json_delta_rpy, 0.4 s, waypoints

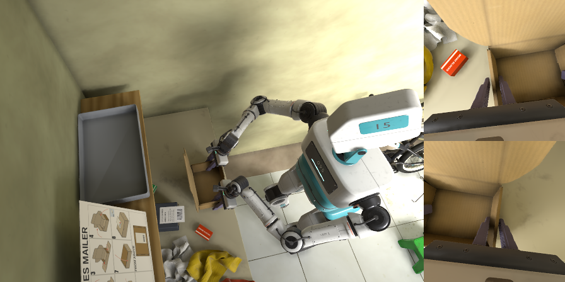R 510 -292 809, 40 -4 -92, -10 -99 0, 26. L 543 -86 805, 39 -5 -92, -12 -99 0, 26. Base. Camera 715 287 2235, -17 -44 -88, -95 32 2

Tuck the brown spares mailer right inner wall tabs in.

{"right": {"position": {"x": 1.8, "y": -17.0, "z": 12.1}, "rotation": {"roll": -4.3, "pitch": -0.7, "yaw": 8.0}, "grip": 0.49}, "left": {"position": {"x": -1.2, "y": -1.0, "z": 2.1}, "rotation": {"roll": 0.1, "pitch": 0.1, "yaw": 0.5}, "grip": 0.03}}
